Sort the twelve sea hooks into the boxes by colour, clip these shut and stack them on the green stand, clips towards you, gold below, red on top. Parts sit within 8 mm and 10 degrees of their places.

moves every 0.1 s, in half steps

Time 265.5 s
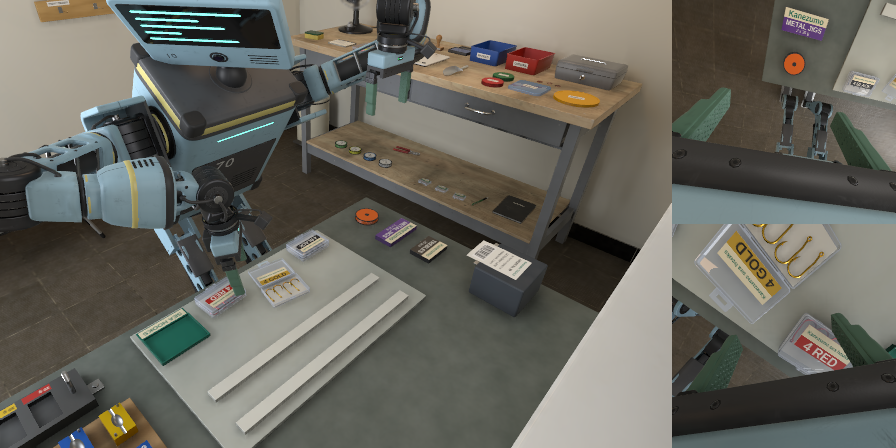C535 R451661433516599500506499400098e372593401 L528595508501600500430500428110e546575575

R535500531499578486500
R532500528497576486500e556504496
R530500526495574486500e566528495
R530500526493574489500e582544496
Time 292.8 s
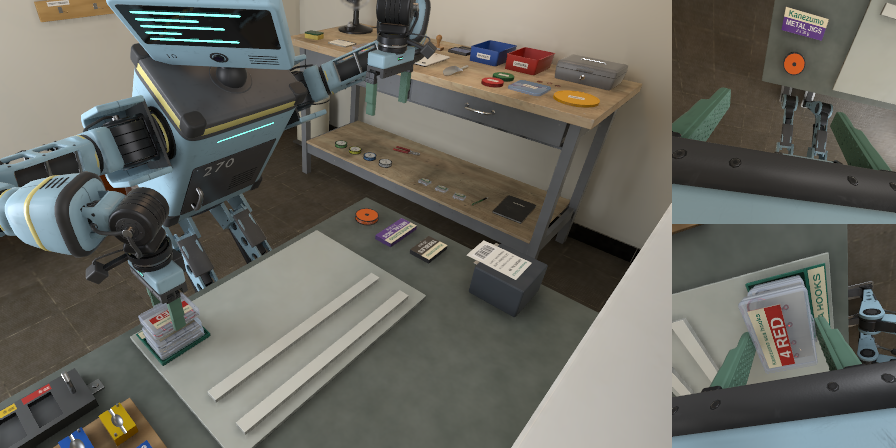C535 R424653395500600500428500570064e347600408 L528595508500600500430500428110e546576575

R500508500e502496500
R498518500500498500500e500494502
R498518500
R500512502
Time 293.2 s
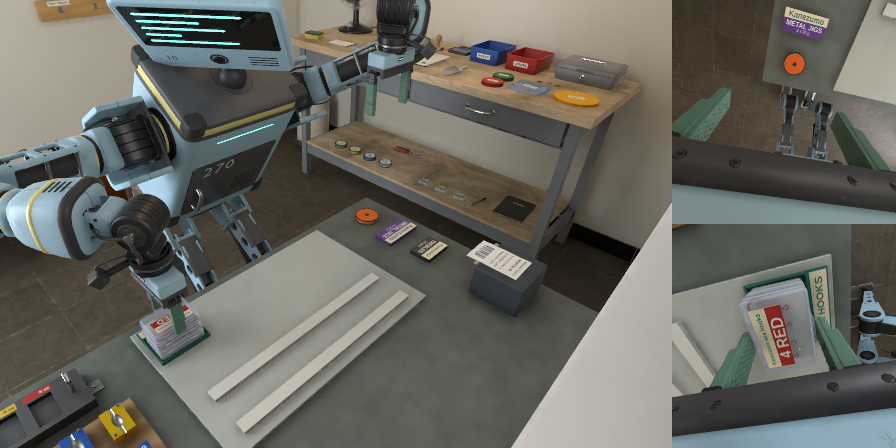C535 R424656395500600500428500569064e347600408 L528595508500600500430500428110e546576575

R500506500
R500504500500500500513
hold
R500504500
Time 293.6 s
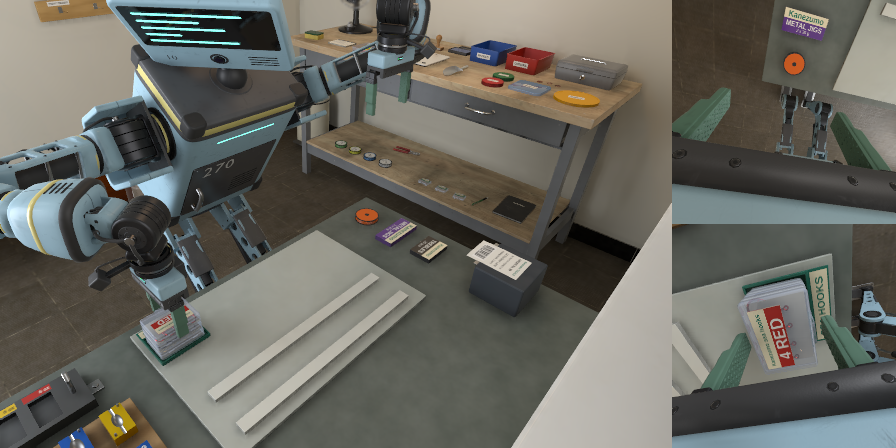C535 R424657395500600500428500569077e347600408 L528595508500600500430500428110e546576575

hold
R500496500
R500480500
R500456500
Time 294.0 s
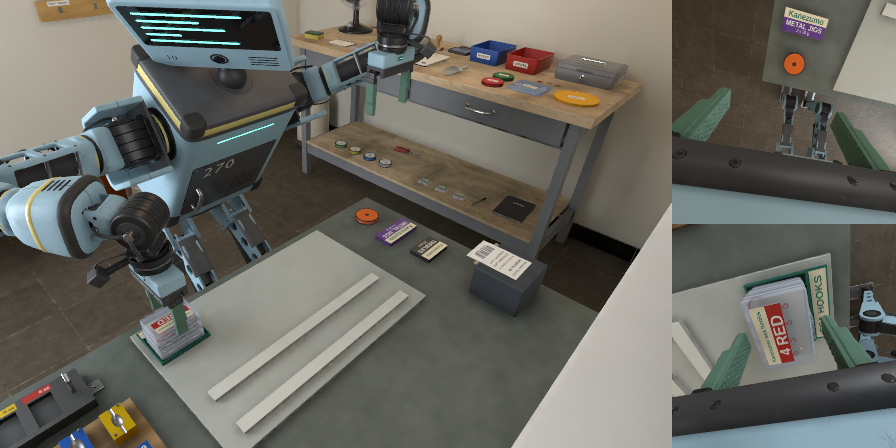C535 R424654395500600500428500569077e347600408 L528595508500600500430500428110e546576575

R494424504
R489400509500500500523
R479412518
R476440522e490502505
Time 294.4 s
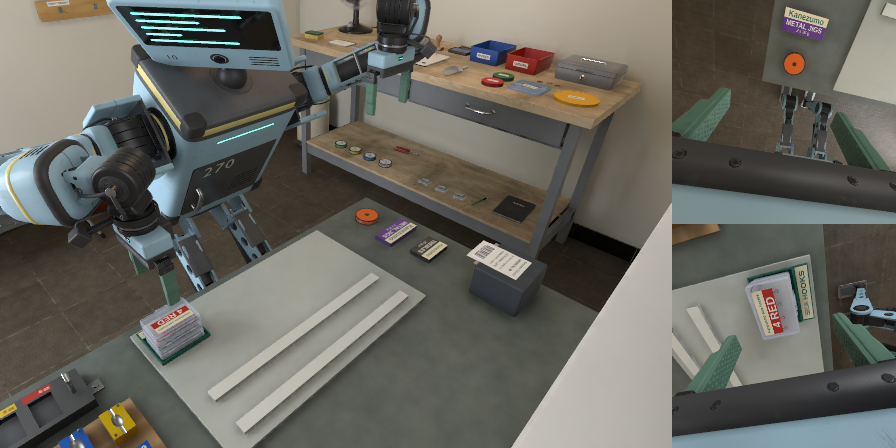C535 R421635398501600500428501569100e345597409 L528595508500600500430500428110e546576575

R483470515
hold
hold
hold
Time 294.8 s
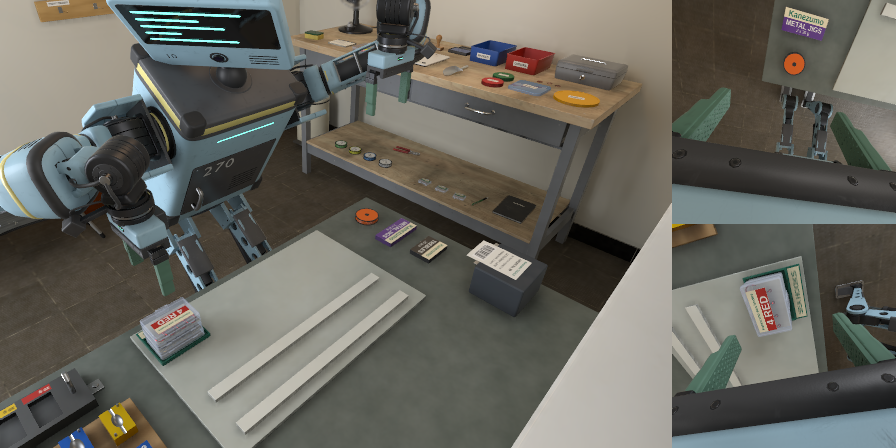C535 R419633400500600500428500569100e344598409 L528595508500600500430500428110e546576575

hold
hold
hold
hold
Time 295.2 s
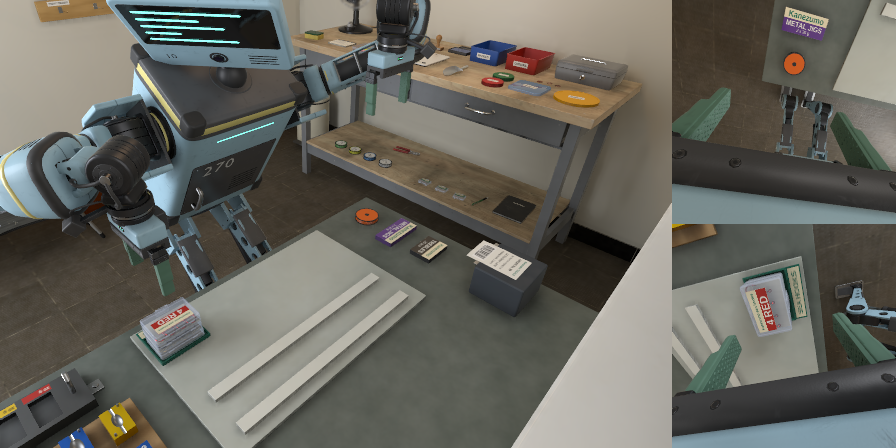C535 R419633400500600500428500569100e344598409 L528595508500600500430500428110e546576575

hold
hold
hold
hold
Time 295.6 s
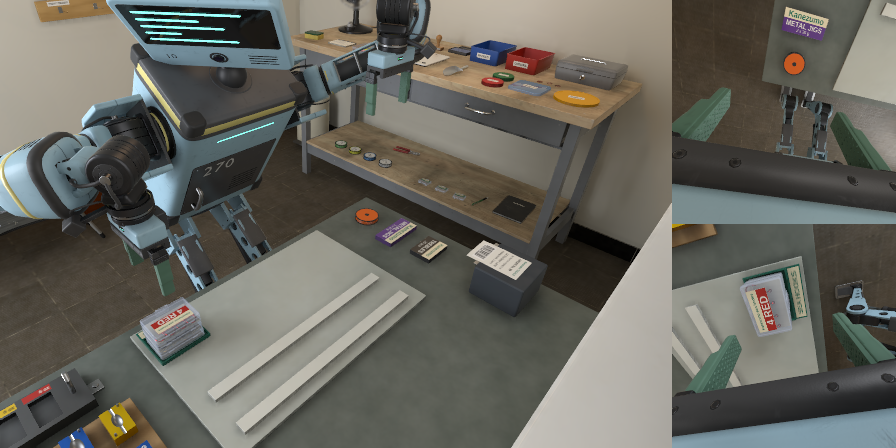C535 R419633400500600500428500569100e344598409 L528595508500600500430500428110e546576575

done
